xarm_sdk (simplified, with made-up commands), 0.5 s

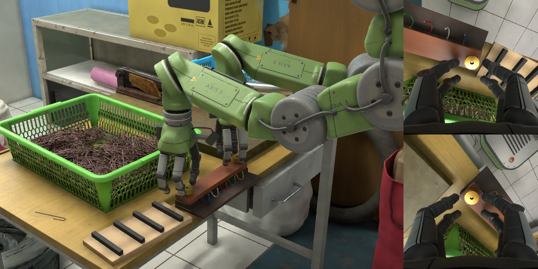R 486 -33 56, 0 0 -100, -72 69 0, 41, tips 19 -29 147, 18 28 147, -18 28 146, -18 -28 147. L 499 153 56, 0 0 -100, -23 97 0, 41, tips 19 29 147, 18 -29 146, -18 -28 147, -18 28 147. Base. Camera -127 933 621, 54 -74 -41, -81 -58 -1
right.set_servo_cartesian([485.9, -33.2, 56.3, 179.9, -0.3, -133.6])
right.set_gripper_position(277)
right.move_thumb(18.6, -28.6, 146.6)
right.move_index(18.4, 28.4, 146.5)
right.move_middle(-18.4, 28.3, 146.5)
right.move_ring(-18.4, -28.1, 146.6)
left.set_servo_cartesian([499.4, 152.7, 55.6, -179.9, -0.2, -166.6])
left.set_gripper_position(278)
left.move_thumb(18.9, 28.5, 146.7)
left.move_index(18.4, -28.8, 146.4)
left.move_middle(-18.4, -28.0, 146.6)
left.move_ring(-18.4, 28.1, 146.6)
base.move(0.0, 0.0, 0.0)

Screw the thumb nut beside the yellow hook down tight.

right.set_servo_cartesian([467.0, -29.6, 55.4, 179.6, -0.2, -69.7])
right.set_gripper_position(276)
right.move_thumb(18.7, -28.4, 146.5)
right.move_index(18.4, 28.5, 146.5)
right.move_middle(-18.4, 28.0, 146.5)
right.move_ring(-18.4, -28.4, 146.7)
left.set_servo_cartesian([487.0, 166.1, 56.0, -180.1, -0.3, -105.2])
left.set_gripper_position(279)
left.move_thumb(18.9, 28.7, 146.7)
left.move_index(18.4, -29.0, 146.3)
left.move_middle(-18.4, -27.7, 146.1)
left.move_ring(-18.4, 27.8, 146.1)
base.move(0.2, -0.1, 0.0)
